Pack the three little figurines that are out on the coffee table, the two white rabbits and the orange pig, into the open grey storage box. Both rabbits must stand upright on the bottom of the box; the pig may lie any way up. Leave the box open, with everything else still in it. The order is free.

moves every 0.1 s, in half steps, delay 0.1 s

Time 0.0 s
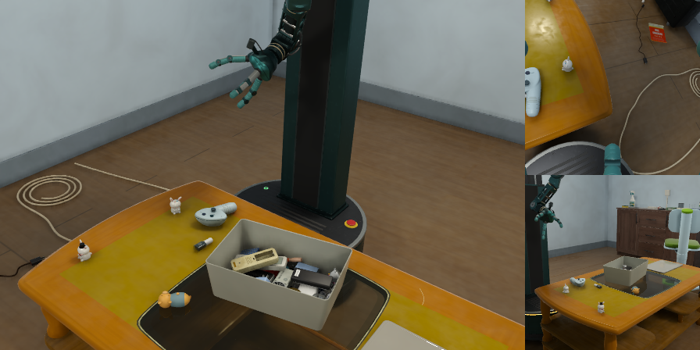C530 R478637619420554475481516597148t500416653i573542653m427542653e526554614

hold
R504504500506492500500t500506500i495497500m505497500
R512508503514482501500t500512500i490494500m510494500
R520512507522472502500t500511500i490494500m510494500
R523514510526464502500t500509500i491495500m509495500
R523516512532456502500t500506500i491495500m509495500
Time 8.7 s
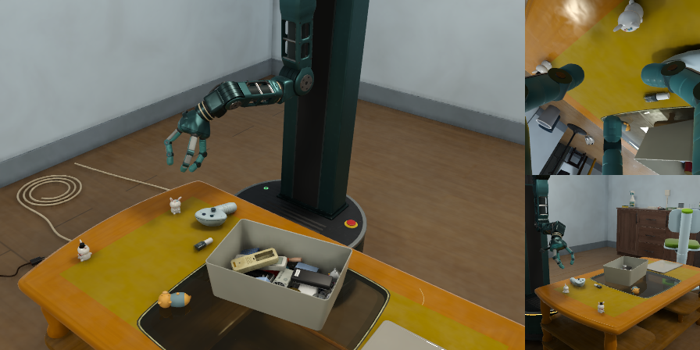C530 R446685585470587460592516465057t500463652i532519652m468519652e529639645

R500540500e500542500
R500536500e500542500
R500528500e500542500
R500522500e500532500
R500514500e500518500
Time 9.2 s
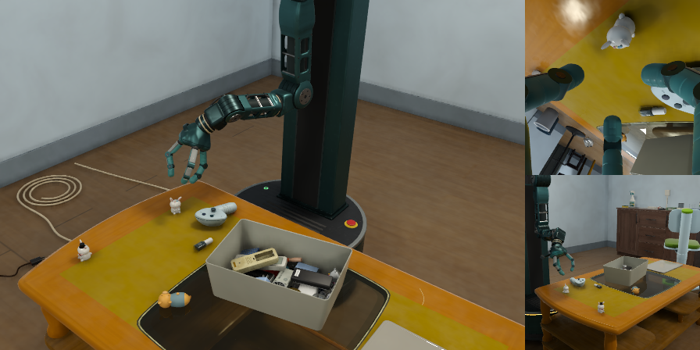C530 R446694585470587460592516465057t500463652i532519652m468519652e529650645

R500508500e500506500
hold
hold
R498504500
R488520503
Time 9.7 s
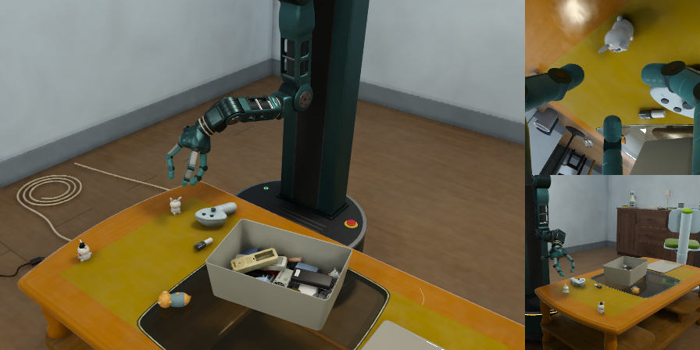C530 R446695585470587460592516465057t500463652i532519652m468519652e529653645

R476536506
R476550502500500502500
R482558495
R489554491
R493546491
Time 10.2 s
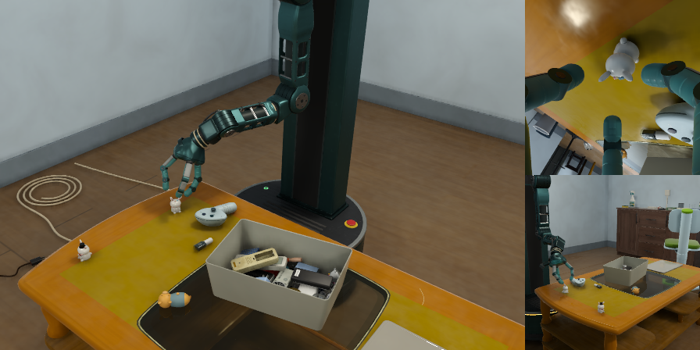C530 R441707585469586460592517465057t500463652i532519652m468519652e526653643

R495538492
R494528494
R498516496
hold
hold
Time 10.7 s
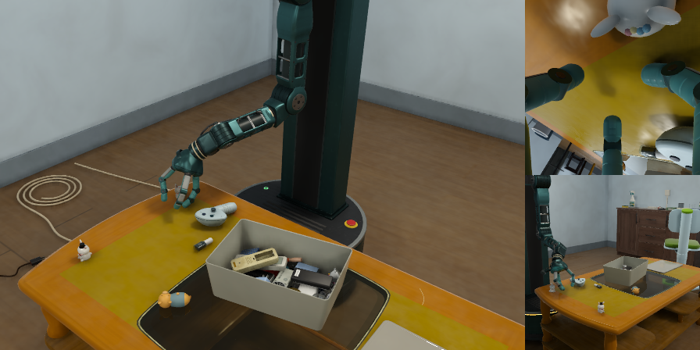C530 R440714583469586460592517465057t500463652i532519652m468519652e524653641

hold
R500478502
R502454506500502500500
R505434518498508500500
R512428533500516498500
R518438551500520498500
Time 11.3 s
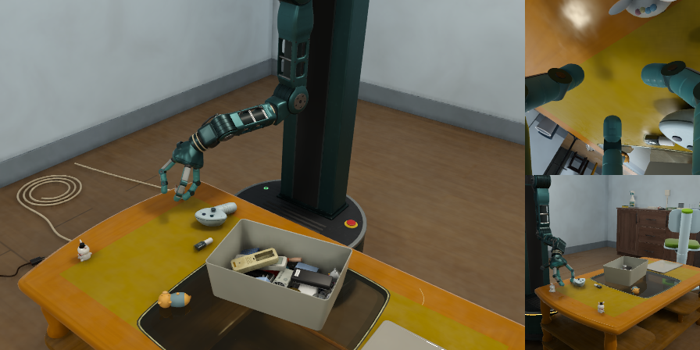C530 R440706585468586461591517463057t500463652i532519652m468519652e526653642

R524452564500522500500
R523468568500520500500
R522478564500516500500
R518488555500514498500
R513498545500514498500
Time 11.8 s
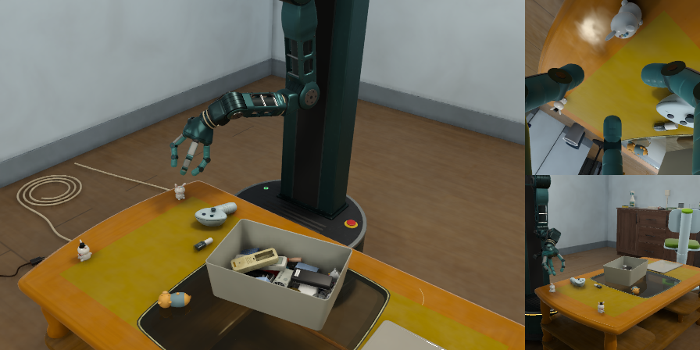C530 R445694600462586466584516447057t500463652i532519652m468519652e535651649

R504512526500512500500
R499522510
R498518500
hold
hold
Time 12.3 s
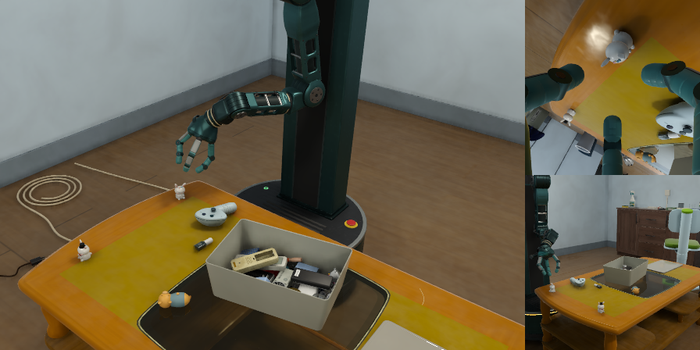C530 R447696607460586469579516441057t500463652i532519652m468519652e539651651

hold
R490518495
R483538491502502500500
R479550488
R481552489
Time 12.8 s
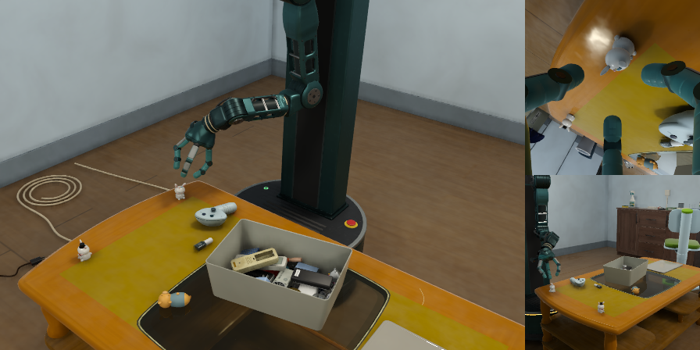C530 R444702605460587470579516441057t500463652i532519652m468519652e537651649

R483548491
R486542493
R492534493
R496526496
R498512498
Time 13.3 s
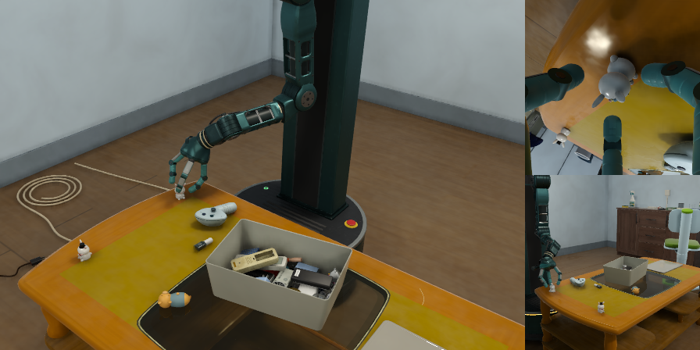C530 R441713603460587470579516441057t500463652i532519652m468519652e532652646

R498504500
hold
R500500500
Rt500502500i498499500m502499500
Rt500504500i496498500m504498500
Rt500504500
Rt500504500i496498500m504498500
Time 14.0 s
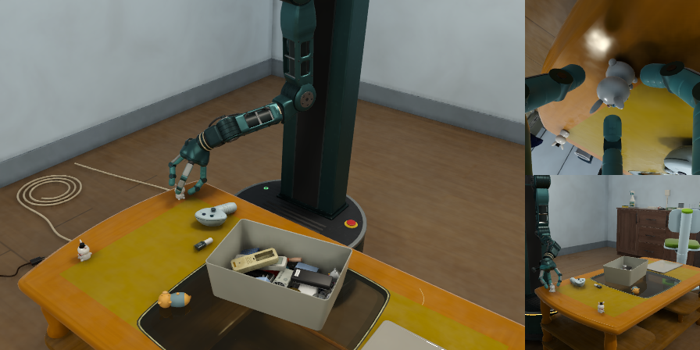C530 R441714603460587470579516441054t500465652i531518652m469518652e531652646

Rt500504500i496498500m504498500
Rt500504500i496498500m504498500
Rt500504500i496498500m504498500
Rt500504500i496498500m504498500
Rt500504500i496498500m504498500
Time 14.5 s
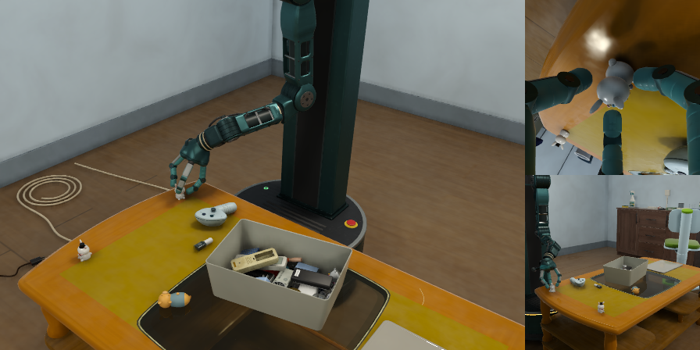C530 R441714603460587470579516441041t500472652i525514652m475514652e531652646

Rt500504500i496498500m504498500
Rt500504500i496498500m504498500
Rt500504500i496498500m504498500
Rt500504500i496498500m504498500
Rt500504500i496498500m504498500
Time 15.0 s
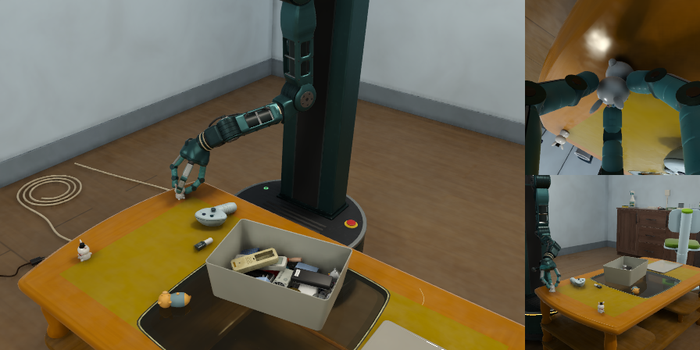C530 R441714603460587470579516441028t500478652i520511652m480511652e531652646

Rt500499500i499500500m501500500
Rt500503498i495497497m505497497
Rt500508497i490494495m510494495
Rt500511495i487492493m513492493
Rt500505498i495497498m506496498
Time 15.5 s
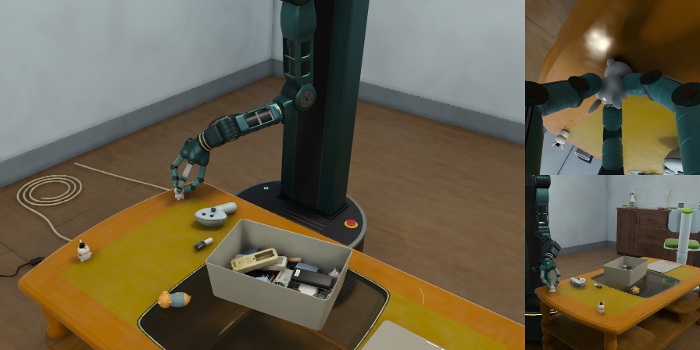C530 R441714603460587470579516441021t500481652i516509651m484509651e531652646

Rt500503498i498499499m504498498
Rt500502499
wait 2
R500478500
R500452500
R500424500t500502500i497498499m503498499
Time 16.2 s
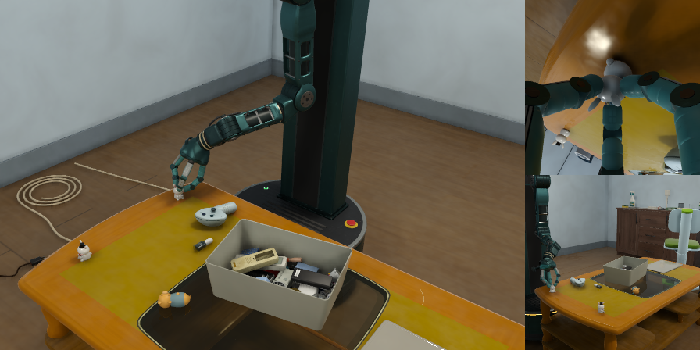C530 R441712603460587470579517441016t500483650i514508650m486508650e532652646

R500410500t500502500i496498499m503498499
R502402494500496500500t500499502i501500502m498501503
R503436492t500500502i501501503m498501503
R500476496t500501502i500500503m499500503
R498498500t500503501i498499501m502499501
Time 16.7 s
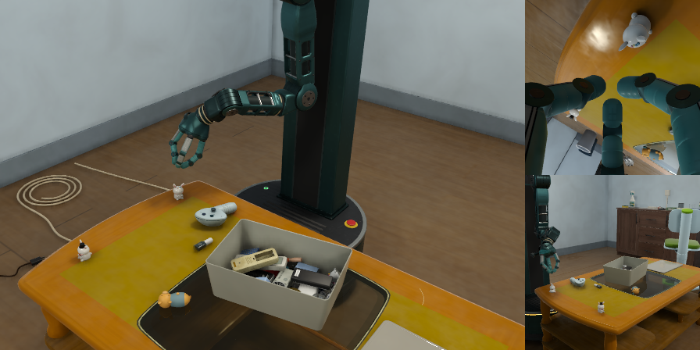C530 R441691602460586470580517442014t500484652i513507651m487508651e532652646

Rt500504500i496498500m504498500
R500500500t500505500i495497500m504497500
Rt500505500m504498500
Rt500505500i495497500m504498500
Rt500498500i502501500m499501500
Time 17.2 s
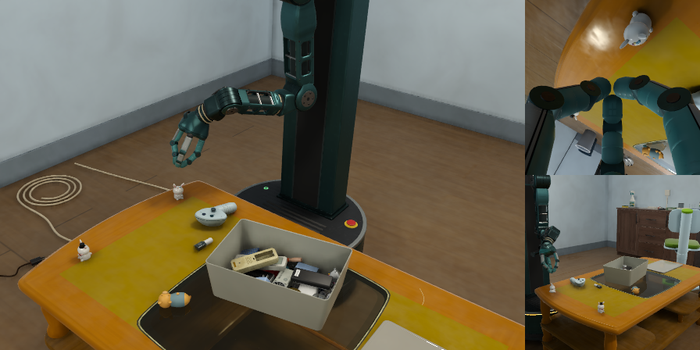C530 R441691602460587470580517442004t500490652i508505653m491505653e532652646

R506508506t500491500i507504500m493504500
R513516513t500487499i512507499m488507499
R517520517500502500500t500483500i515509500m485509500
R517522517t500483500i517510500m484509500
R515520517t500485500i515509500m486508500
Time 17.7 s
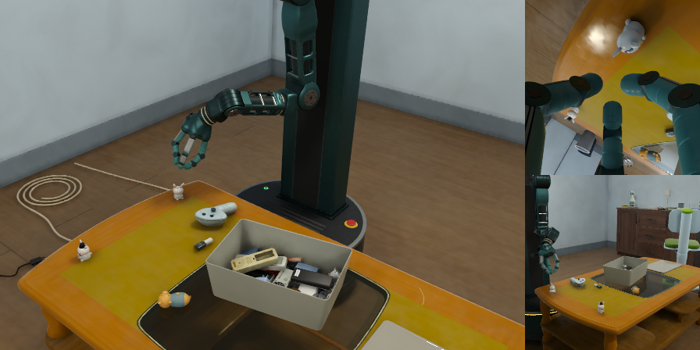C530 R443694604460587470579516442026t500478652i517510652m482511652e535652648

R511516513m491505500
R507508509i505503500
hold
hold
hold
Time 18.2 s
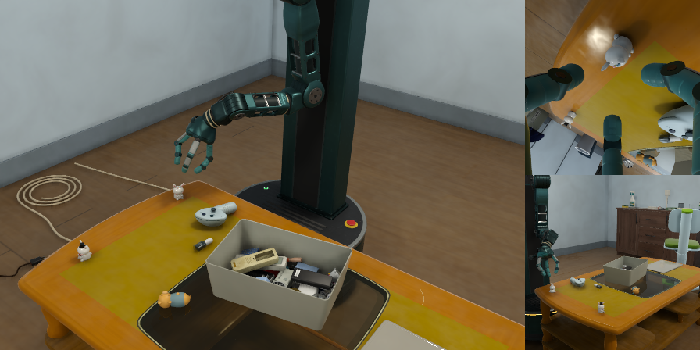C530 R446697607460587470579516441057t500463652i532519652m468518652e538651650

R490518493
R481538487
R477550482498502500500
R479552483
R485548487
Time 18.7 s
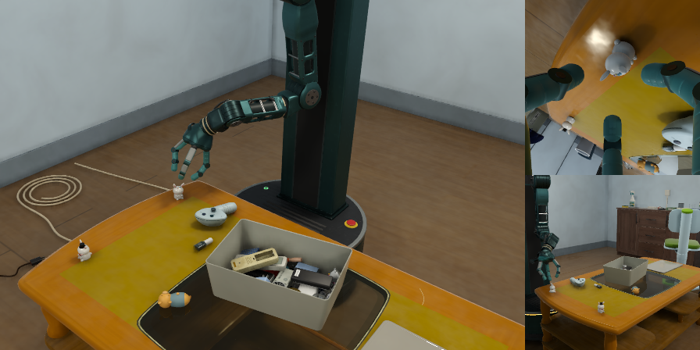C530 R442703605460586470579516441057t500463652i532519652m468518652e535652648

R489542489
R490534493
R492526495
R498514498
hold
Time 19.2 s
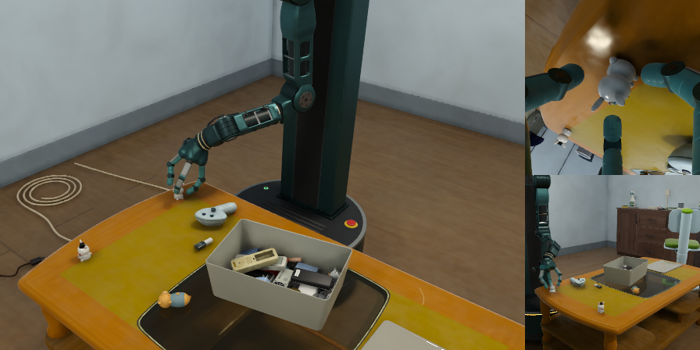C530 R439714603460586470579516440057t500463652i532519652m468518652e530652645

R500500500
hold
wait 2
Rt500504500i496497500m504498500
hold
Rt500504500i496497500m504498500
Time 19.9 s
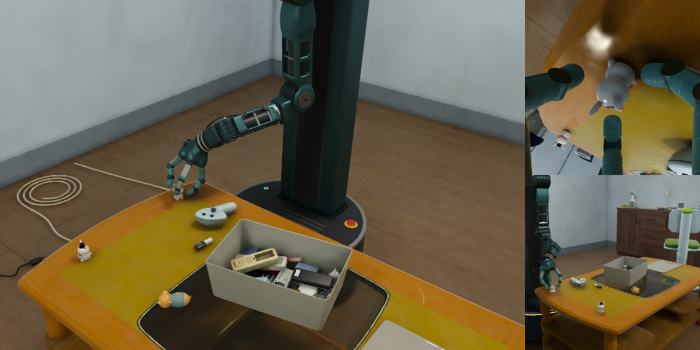C530 R439714602460586470579516440056t500464652i532518653m469518652e530652645

Rt500504500i496497500m504498500
Rt500504500i496498500m504498500
Rt500504500i496497500m504498500
Rt500504500i496497500m504498500
Rt500504500i496497500m504498500
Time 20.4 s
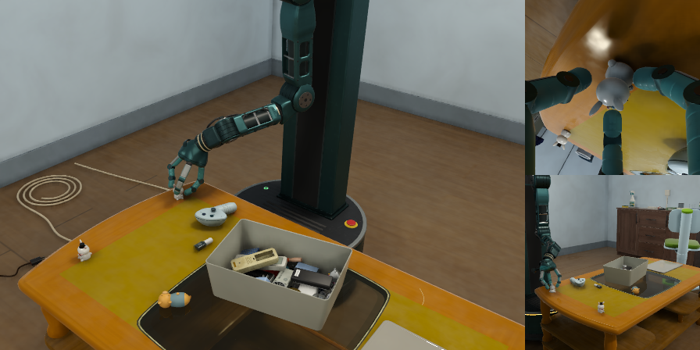C530 R439714602460586470579516440041t500471652i525514652m475514652e530652645

Rt500504500i496497500m504498500
Rt500504500i496497500m504498500
Rt500504500i496497500m504498500
Rt500504500i496497500m504498500
Rt500504500i495497500m504498500
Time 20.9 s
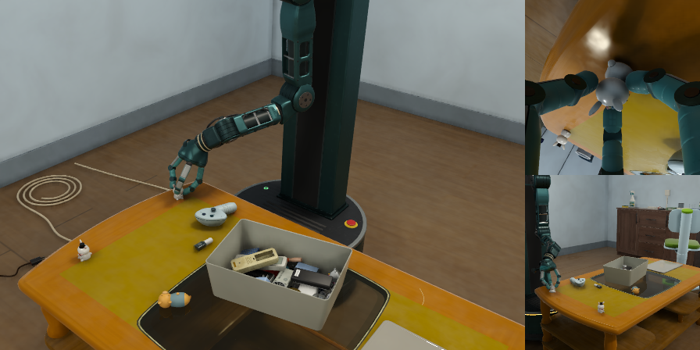C530 R439714602460586470579516440028t500477652i519511653m480511652e530652645

Rt500501500i497498499m502499499
Rt500505498i492496496m507496497
Rt500509496i488493493m512493494
Rt500510495i486492492m514492493
hold
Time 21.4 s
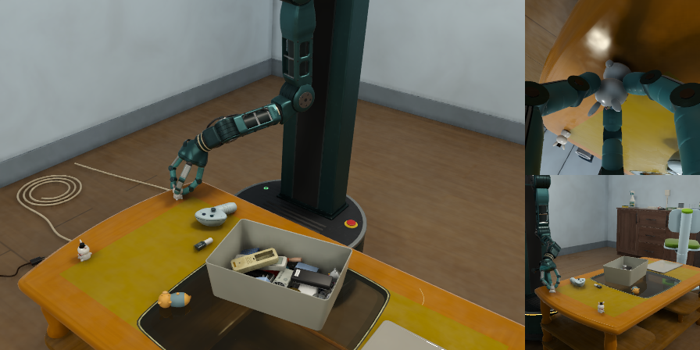C530 R439714602460586470579516440024t500480652i517510653m482511653e530652645

hold
R500476500
R500448500
R500424500
R500410498
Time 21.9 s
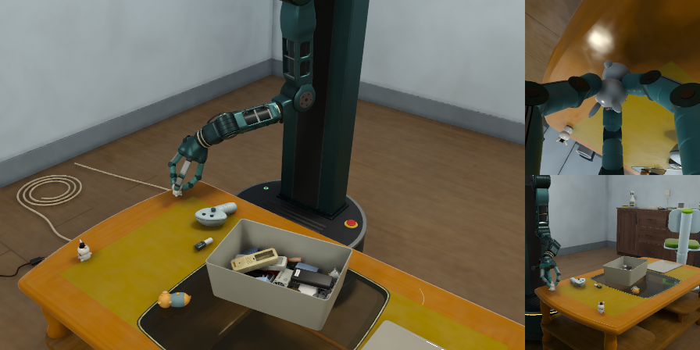C530 R439709602459586470579516440023t500480651i516509652m482511652e531652645

R502398494500496500500
R507396484500492500500
R519408461500490500500
R531428436500490498500
R538456416502490498500i487494493m514492492
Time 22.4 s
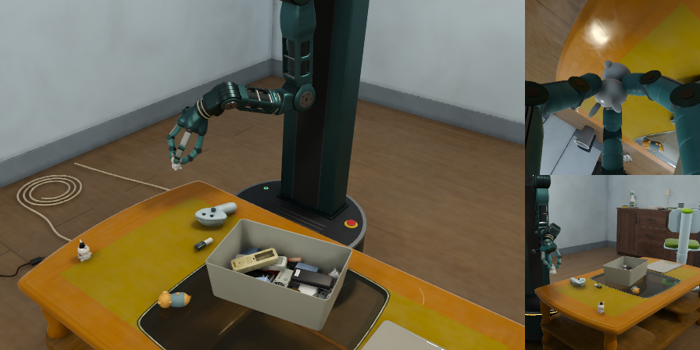C530 R441684599461586468581516444023t500480651i516509652m482511652e530652645

R543480405500490498500
R547494401500490500500
R547500401500490500500
R549500399500490498500i487494494m514492493
R549500399498492498500i487494494
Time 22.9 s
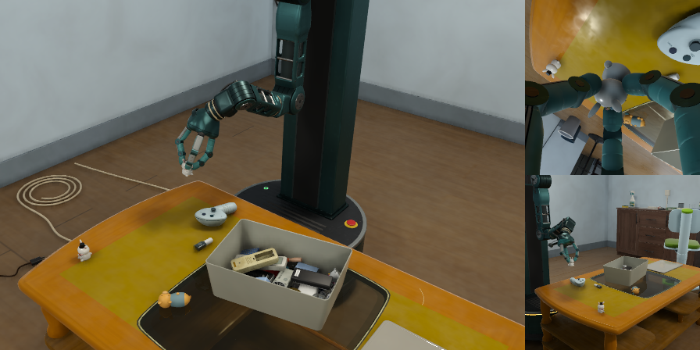C530 R453678575464587466586517451023t500480651i516509652m482510652e522653639

R547500401498492498500i487494494
R547500401500492498500i487494494
R547500401500490500500i487494494
R547500401498490500500t500508497i487494494
R549500401498490498500i487494493
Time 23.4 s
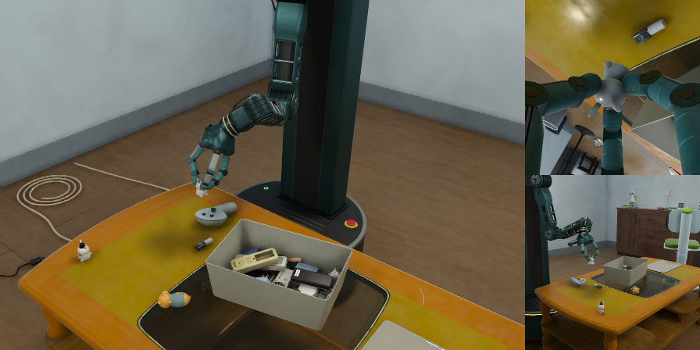C530 R465678548467587463589516458023t500480651i516509652m482510652e518651622

R549498401500492500500i487494493
R549500401500492500500i487494493
R549500401498490500500i487495493
R547500403498490500500t500506498i492496497m508496497
R547498403498492500500t500504499
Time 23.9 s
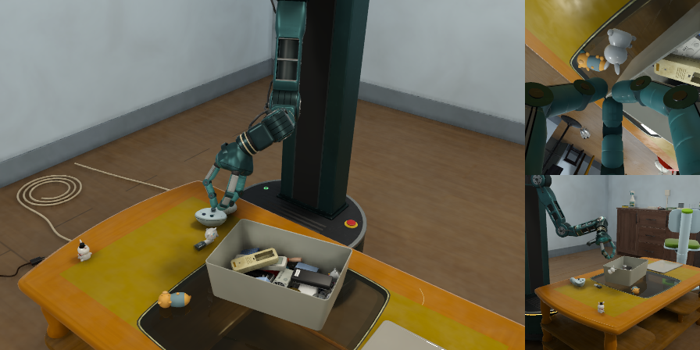C530 R478678522469587461592516465003t500487649i507504647m493504647e519644603

R544498409500492498500t500494504i508504506m492504506
R528498442t500497504i504502505m496502505
Rt500499503i502501504m498501504
Rt500503501i498499501m502499501
R500500500500500500500t500505500i496497500m504498500
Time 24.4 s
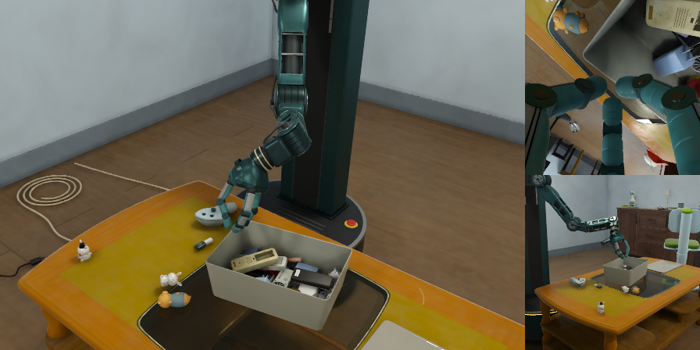C530 R487678504472587459594516469010t500486652i511506653m488507652e521635588

R500500500t500505500i495497500m504497500
Rt500505500i495497500m504497500
Rt500505500m505497500
Rt500503499i495497498m504498498
R500500500t500505498i492496496m507496497
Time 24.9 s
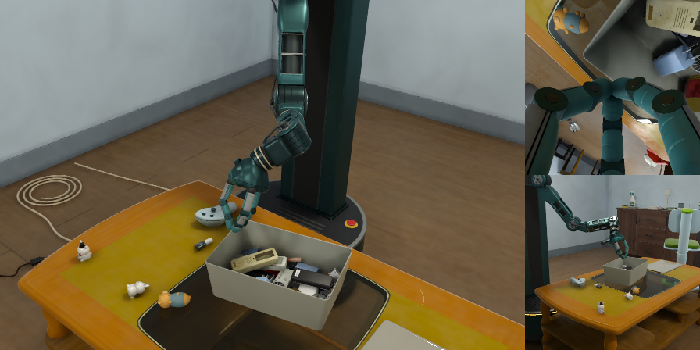C530 R487678504472587459594516469000t500491653i507504654m492504654e521635588

Rt500505497m507496496
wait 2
R500498500t500505498
hold
Re500510500
hold
Ri493496496m506497497e500518498
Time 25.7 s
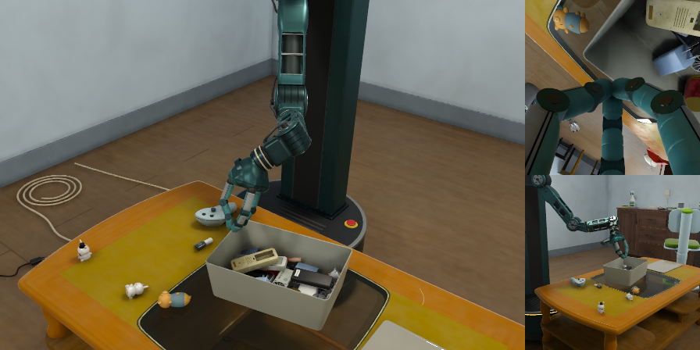C530 R487678504472587459594516469000t500492653i506504654m493504653e521636588

Re500520496
Rt500504498e500526496
Ri494496496e500524496
Re500526496
R500498500e500528494
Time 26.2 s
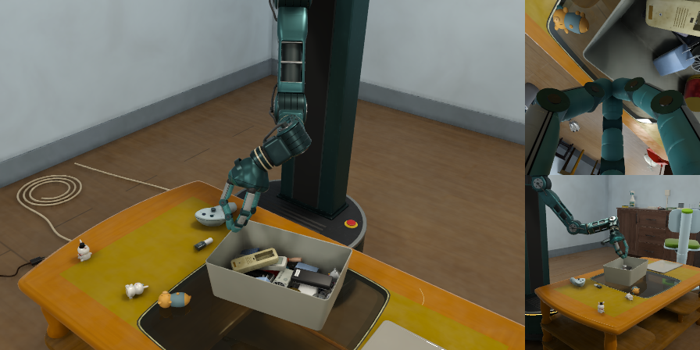C530 R487678504472587459594516469000t500492653i506504654m493504653e521642587

Re501530492
Re499532492
Re499534490
Re499534488
Re499532488
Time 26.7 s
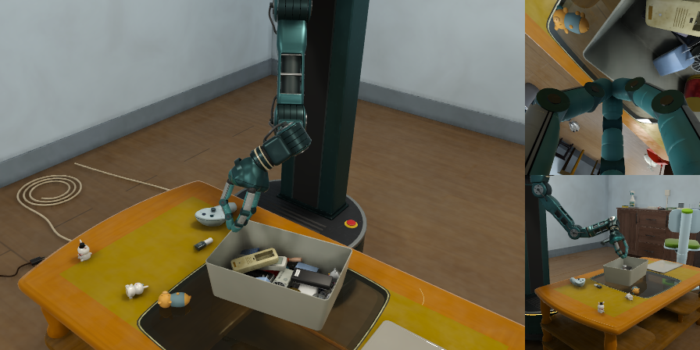C530 R487678504472587459594516469000t500492653i506504654m493504653e521650585

Re499530488
Rm505497496e499530488
Re499530486
Re499530486
Rm505497497e499528486
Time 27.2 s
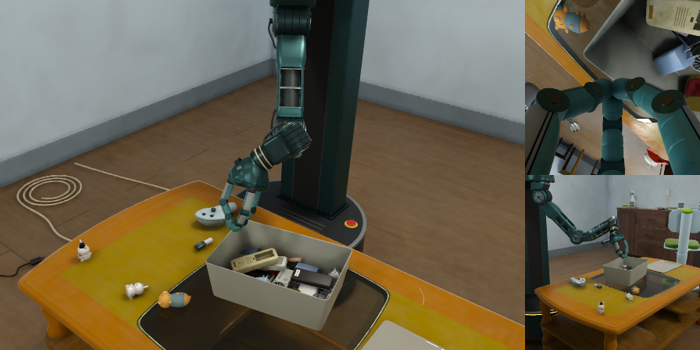C530 R487678504472587459594516469000t500492653i506504653m493504653e521658582

Rt500503497e499526484
Ri495497496e499526484
Rt500503498i495497497e499526484
Ri495497497e499526484
Re499526484
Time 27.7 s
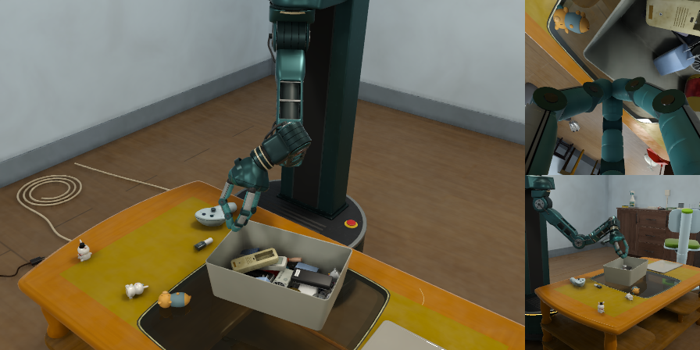C530 R487678504472587459594516469000t500492652i506504653m493504653e521665578

Re499524482
Re499524482
Re499522482
Re499522484
Re499518486
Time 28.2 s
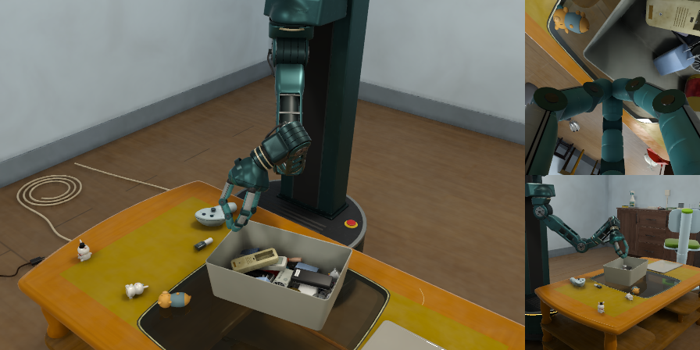C530 R487678504472587459594516469000t500492652i506504653m493504653e521672574

R500502500e499514488
Re499512490
Re499510492
Re500508494
hold
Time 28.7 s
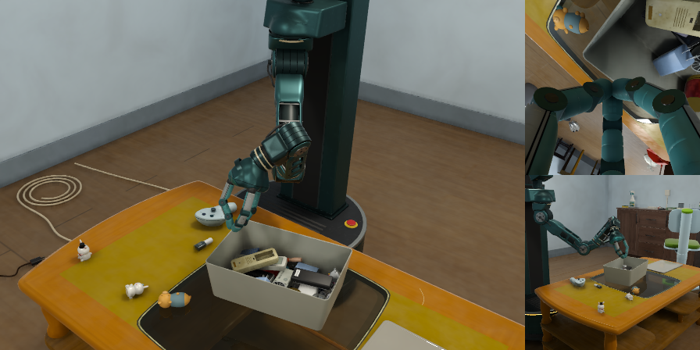C530 R487678504472587459594516469000t500492652i506504653m493504653e521676571

Re500506496
R500502500
hold
hold
hold
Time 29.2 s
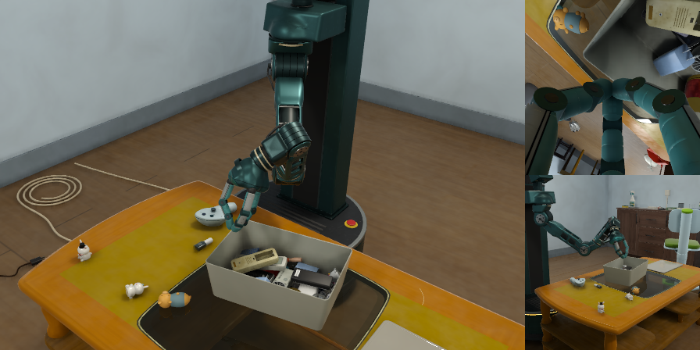C530 R487678504472587459594516469000t500492652i506504653m493504653e521677570

R478508498494512500500
R456514497488524499500t500499499i499499498m501500498
R442518496484530499500t500488500i510506500m490506500
R440518496482532497500t500483500i521512500m480511500
R440516498480532497500t500478501i521512501m480512501
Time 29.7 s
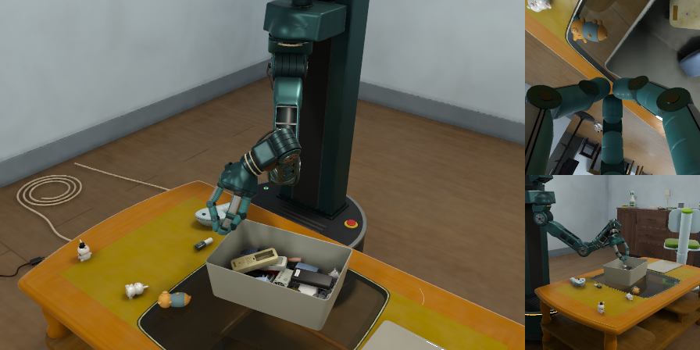C530 R478681503465583457587512453010t500485652i510506652m489506652e518677570

R440516498480530497500t500485500i515508500
R442516498480530499500t500492500
R440516498480530499500t500498500m498501500
R440516498478530496500
R440516498476530496500i499500500
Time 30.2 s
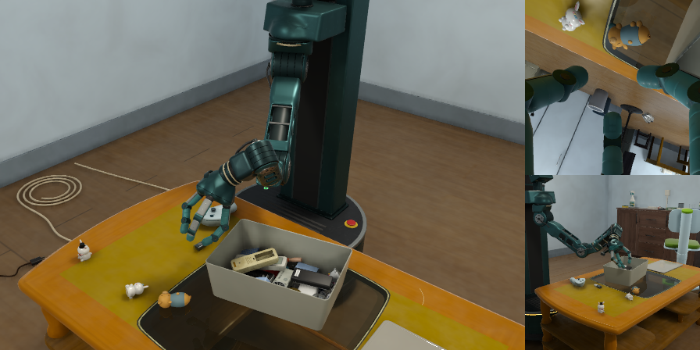C530 R461685502455576454571499429049t500467653i529517653m472516653e511677571

R440516498476528496500t500501500m501500500
R442516496476526496500
R446518496474526496500
R450524499474526494500
R460532499474526494500
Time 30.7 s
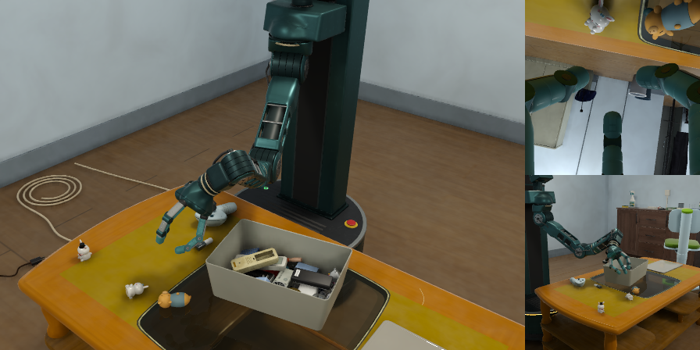C530 R446689501445567450551479416048t500468653i528516653m472516653e504676572

R468536498474524496500
R478544498476522496500
R484546501480518497500
R492540499
R498532500496502500500
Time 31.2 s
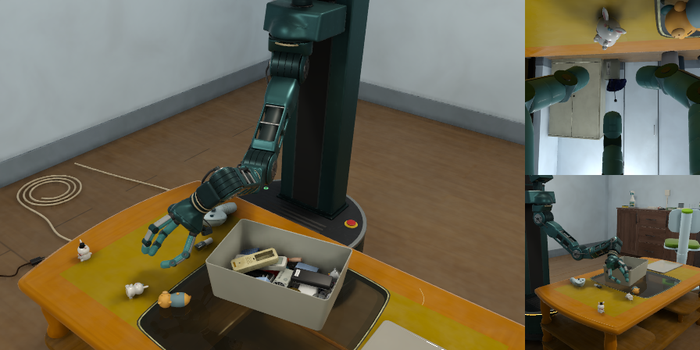C530 R439700501437559449533460414048t500468653i528516653m472516653e501679575

R500518500
hold
R500500500
hold
R498500498
R481506487
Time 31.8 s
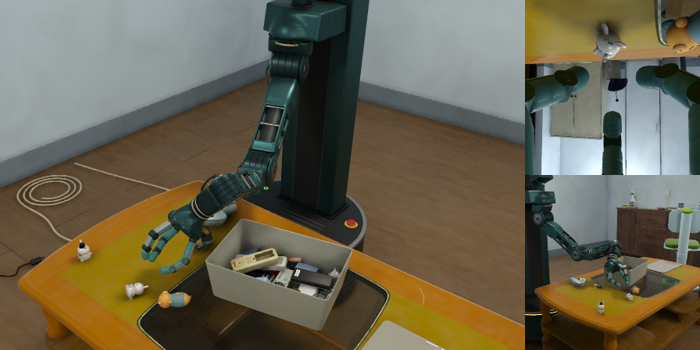C530 R439703501437558448533460415048t500468653i528516653m472516653e501680576

R464516475
R456528471500500498500
R460538473
R475544484
R490544495
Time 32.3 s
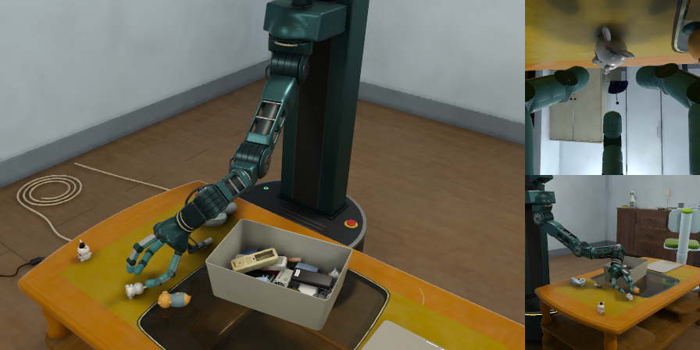C530 R430710495438559448533460415048t500468653i528516653m472516653e496672572

R500538498
R500528500
R500516500
hold
hold
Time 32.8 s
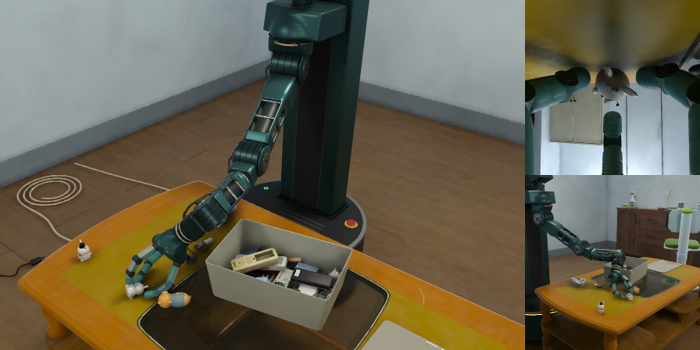C530 R429717495438559448533459415047t500469652i528516653m472516653e495670571

R504502502t500502500i497498500m503498500
R508500505t500504500i495497500m505497500
Rt500504500
R502498500t500504501i495497500m505497500
Rt500504500i495497500m505497500
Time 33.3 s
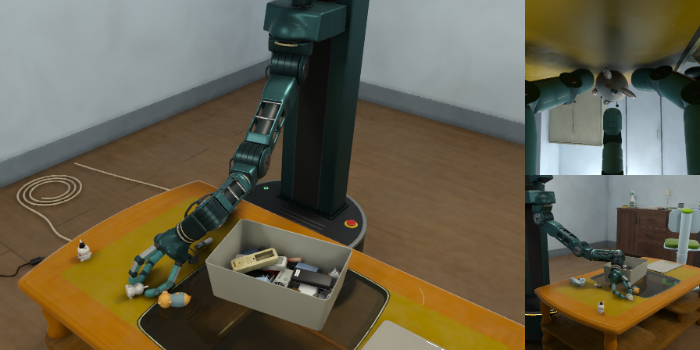C530 R430717495438559448533460415038t500473652i524514653m477513653e496672572

Rt500505500i495497500m505497500
Rt500505500i495497500m505497500
Rt500505500i495497500m505497500
Rt500505500i495497500m505497500
Rt500505500i495497500m505497500
